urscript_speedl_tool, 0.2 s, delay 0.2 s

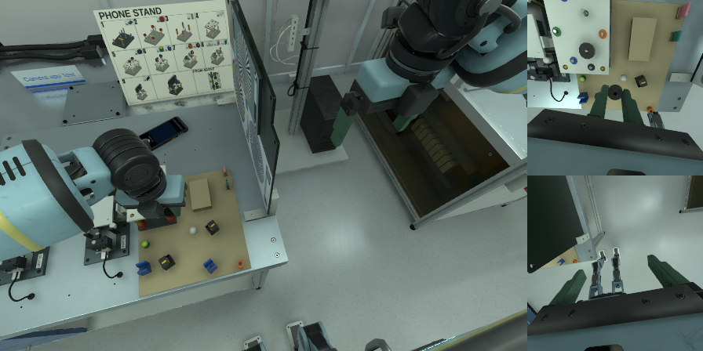R 188 308 267, 0 100 0, 95 0 30, 110. L -190 519 201, 0 100 1, 100 0 7, 25. Base. Camera 655, 3 87 50, 100 -4 0

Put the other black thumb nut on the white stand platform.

speedl(in_tool([0.000, 0.000, 0.000, 0.00, 0.00, 0.00]), a=5) # right
rq_move(0) # right
speedl(in_tool([0.092, -0.020, 0.000, 0.01, -0.01, -1.74]), a=5) # left
rq_move(219) # left
set_base([0.000, 0.000, 0.00])
